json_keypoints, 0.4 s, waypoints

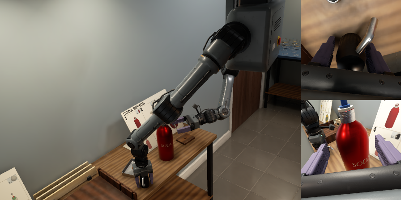R 368 118 978, 69 72 -9, 73 -69 0, 94. L 402 428 799, 0 0 -100, -65 -76 0, 63. Base. Camera -288 1211 1768, 54 -72 -43, -82 -56 -11
{"right": {"points": [285.7, 30.8, 988.3, 326.6, 156.7, 977.7, 409.3, 78.3, 977.6]}, "left": {"points": [402.0, 427.5, 919.2, 374.9, 396.8, 799.1, 429.0, 459.4, 799.3]}, "base": [0.0, 0.0, 0.000]}

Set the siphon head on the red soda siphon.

{"right": {"points": [285.7, 30.8, 988.3, 326.6, 156.7, 977.6, 409.3, 78.3, 977.7]}, "left": {"points": [402.1, 427.4, 919.4, 383.4, 406.5, 799.3, 420.6, 449.4, 799.5]}, "base": [0.0, -0.1, 0.000]}
